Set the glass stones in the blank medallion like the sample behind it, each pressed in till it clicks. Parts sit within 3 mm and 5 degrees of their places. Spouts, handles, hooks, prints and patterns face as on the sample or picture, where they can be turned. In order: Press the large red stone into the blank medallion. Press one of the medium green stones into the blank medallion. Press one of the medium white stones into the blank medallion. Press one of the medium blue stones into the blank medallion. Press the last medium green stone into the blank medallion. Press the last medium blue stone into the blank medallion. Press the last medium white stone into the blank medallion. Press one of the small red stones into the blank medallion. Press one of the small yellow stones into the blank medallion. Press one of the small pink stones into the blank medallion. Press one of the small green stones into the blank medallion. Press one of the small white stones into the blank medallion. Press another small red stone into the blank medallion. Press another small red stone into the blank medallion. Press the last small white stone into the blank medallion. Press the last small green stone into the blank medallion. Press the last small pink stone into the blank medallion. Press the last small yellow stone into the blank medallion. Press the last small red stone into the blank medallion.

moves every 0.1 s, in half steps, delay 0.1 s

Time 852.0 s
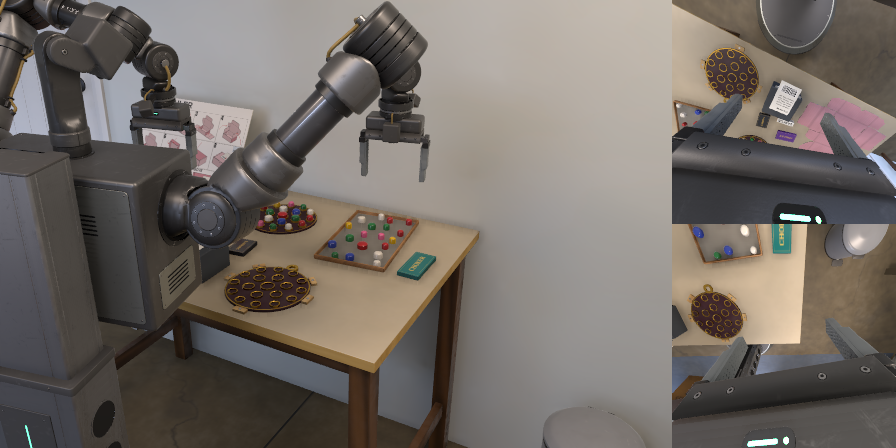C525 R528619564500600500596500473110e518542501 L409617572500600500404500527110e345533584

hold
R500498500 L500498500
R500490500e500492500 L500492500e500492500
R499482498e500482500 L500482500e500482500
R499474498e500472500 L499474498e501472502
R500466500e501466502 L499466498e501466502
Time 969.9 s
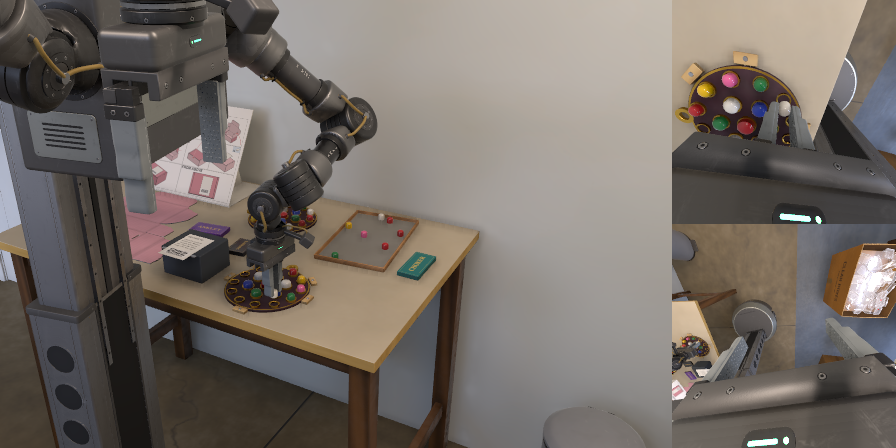C525 R469549375500600500472500404110e406472385 L464685557500600500446500416016e505602602

L501530502
L500530500
L500522500
L498518501
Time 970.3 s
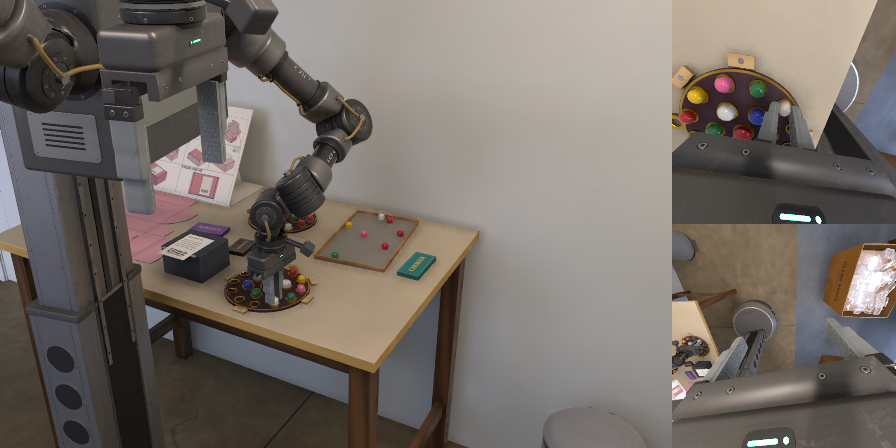C525 R469549375500600500472500404110e406472385 L464690557500600501447501416016e503604605

L500516500
hold
hold
hold
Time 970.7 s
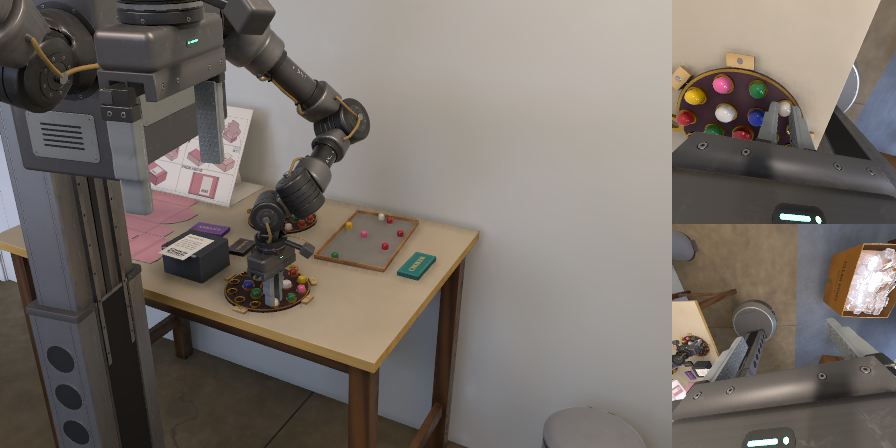C525 R468550374500600500472500404110e406472385 L464691557500600500446500416016e502604606

hold
L500506500
L500500500500500500510
hold
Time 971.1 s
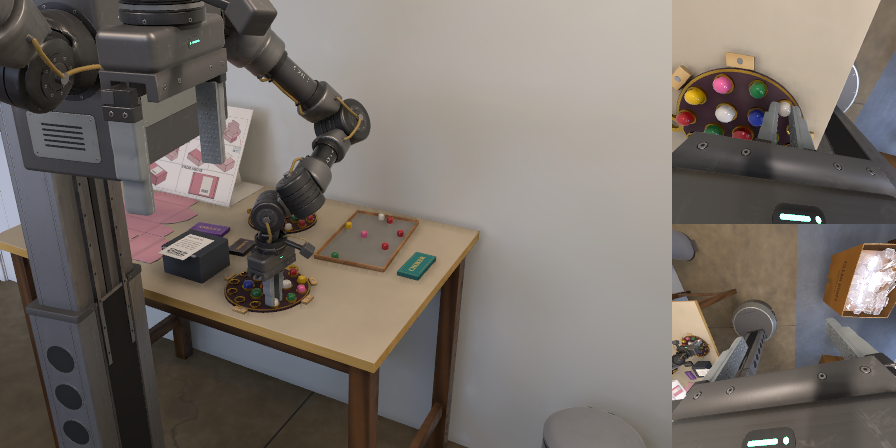C525 R468550375500600500472500404110e406472385 L464691557500600500446500416016e502604606

hold
hold
hold
hold
hold
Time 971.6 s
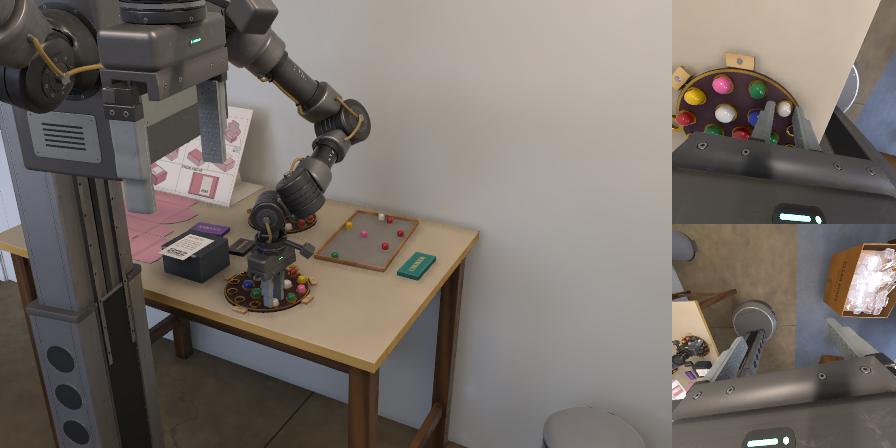C525 R469549375500600500472500404110e406472385 L464691557500600500446500416026e502604606

L500482500
L505466506
L525470529
L545484554
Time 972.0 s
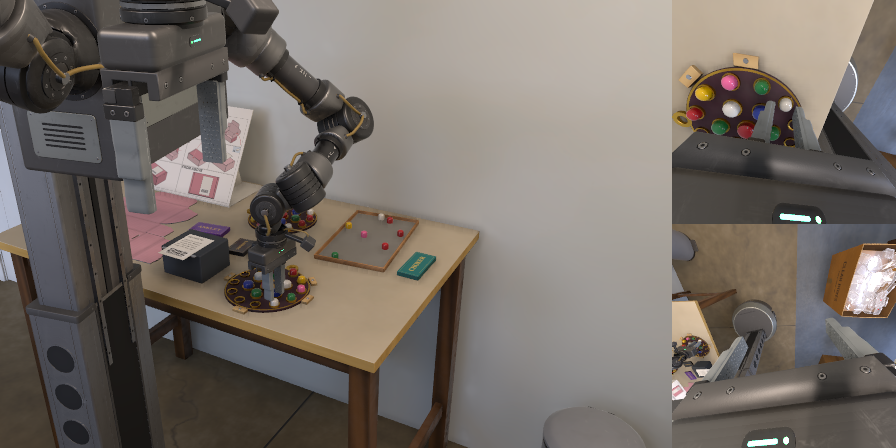C525 R469550375500600500472500404110e406472385 L465686558500600500446500416026e503603605

L558492571
L563494577
L566496581
L566496578
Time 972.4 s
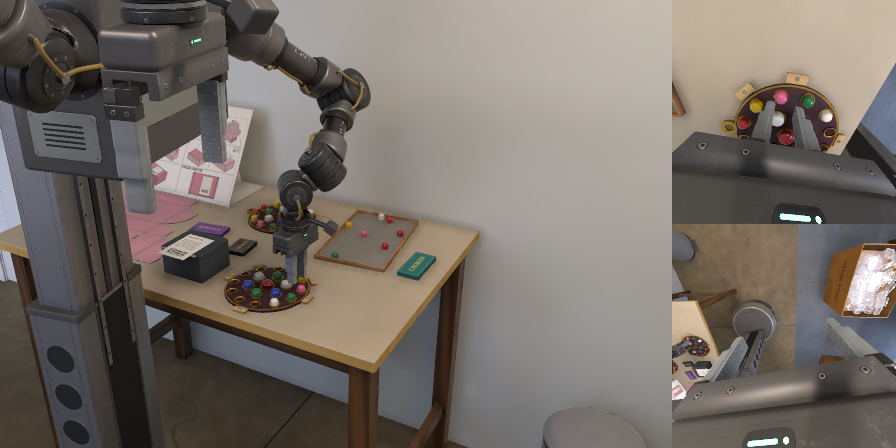C525 R469549375500600500472500404110e406472385 L478684573500600500446500416026e502591625

L565496576
L565498576e480444556
L566500578
L566500578
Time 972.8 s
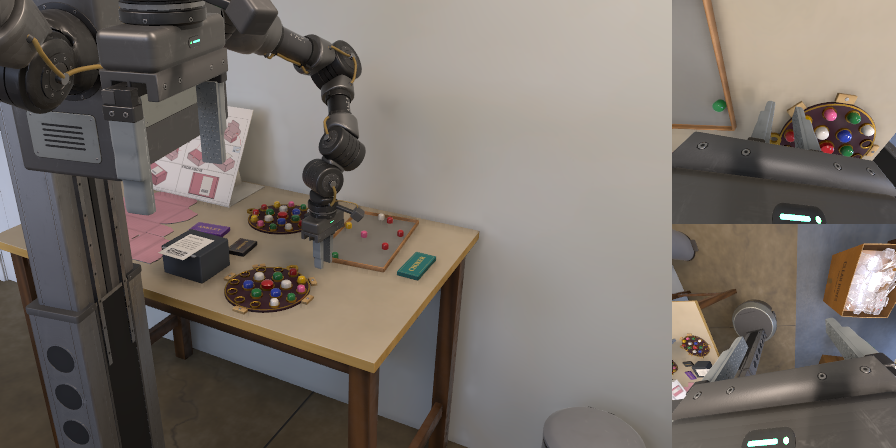C525 R469550374500600500472500404110e406472385 L493684590500600500446500416026e497578640

L566500581
L563500577
L565500576
L565500576
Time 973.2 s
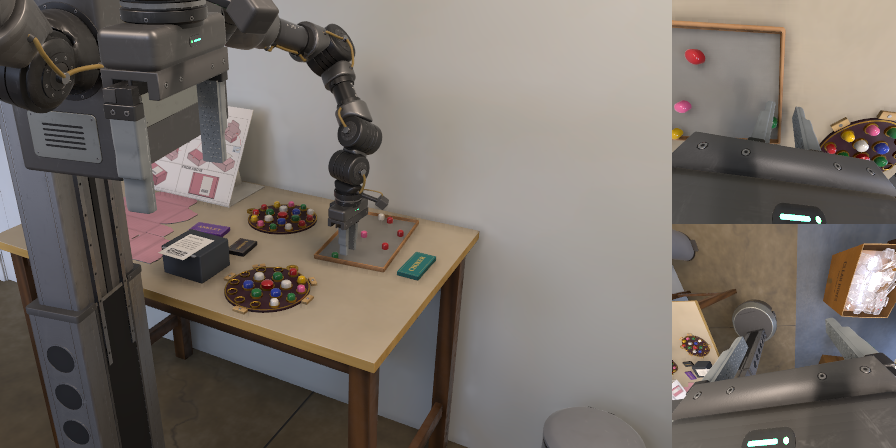C525 R469549375500600500472500404110e406472385 L507684607500600500446500416026e493570648

L566500578
L565502576
L565502579
L565504579
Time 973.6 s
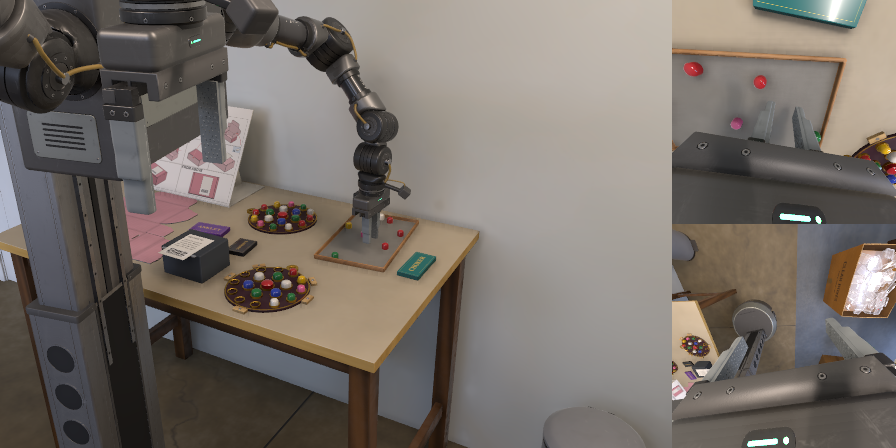C525 R469549375500600500472500404110e406472385 L522684624500600500446500416026e492567650

L566504578
L562504573e524508479
L555506564e526510475
L544506552
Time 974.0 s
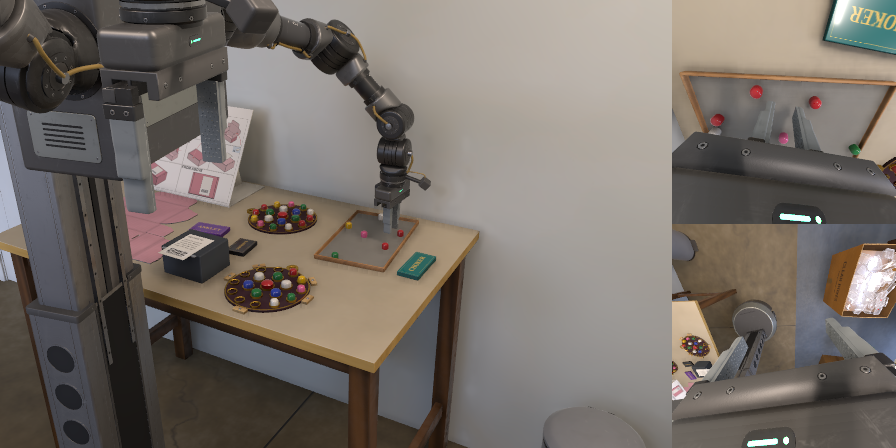C525 R469549375500600500472500404110e406472385 L535685640500600500446499416026e495568647

L527506535
L514504517
L505502506
hold
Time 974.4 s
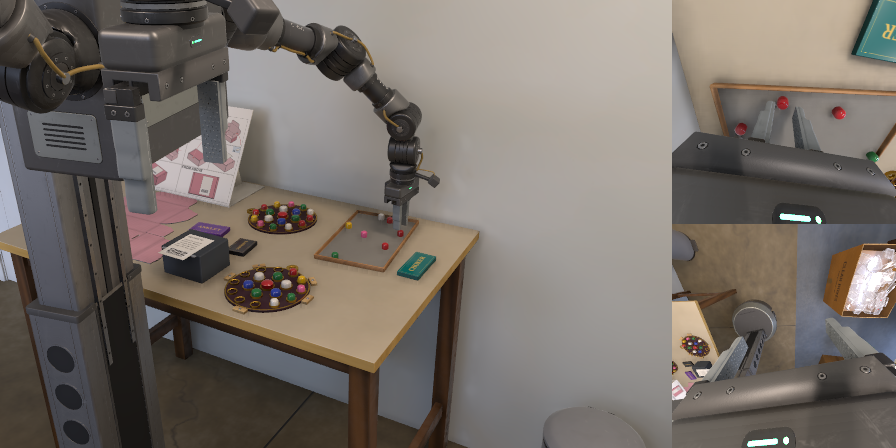C525 R469549375500600500472500404110e406472385 L541686647500600500446500416026e499570643

L500500500
hold
L498502501
L498516501
L499526498
L500522497
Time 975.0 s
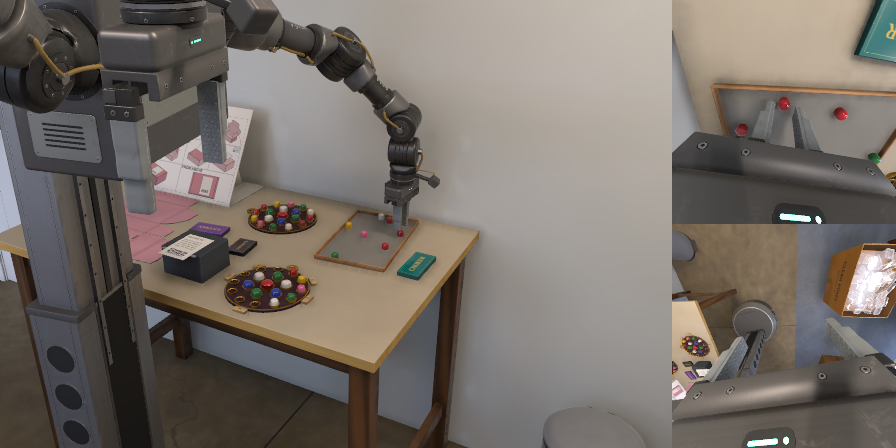C525 R469549375500600500472500404110e406472385 L541688647500600500446500416026e499572642

L500512500
hold
L500502500
L500500500500500500474
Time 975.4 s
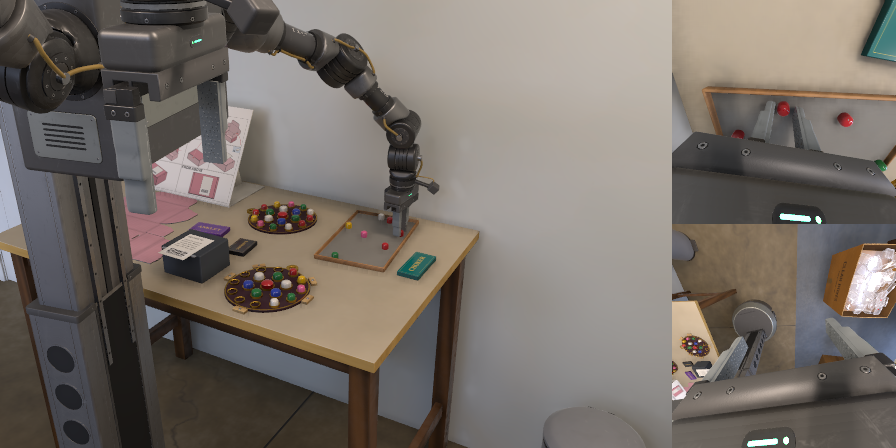C525 R469550375500600500472500404110e406472385 L541691647500600500446500416026e500574640

hold
hold
hold
hold
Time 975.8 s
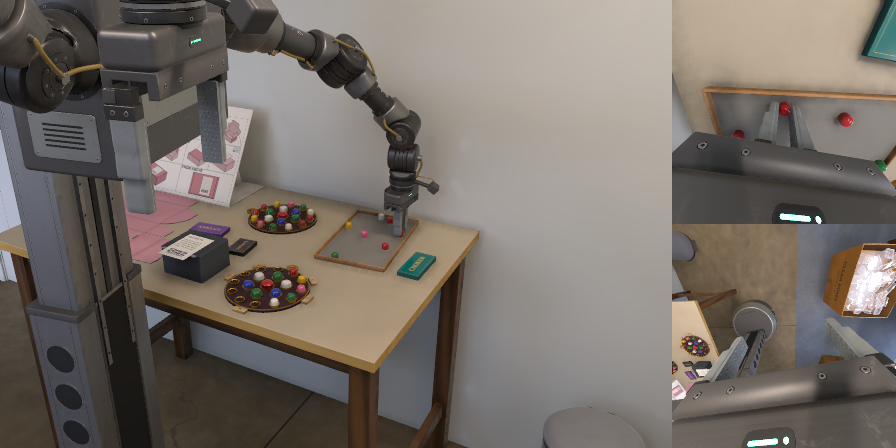C525 R469550375500600500472500404110e406472385 L541691647500600500446500416016e500575640

hold
L500476500
L495456494
L472460471
L447478445
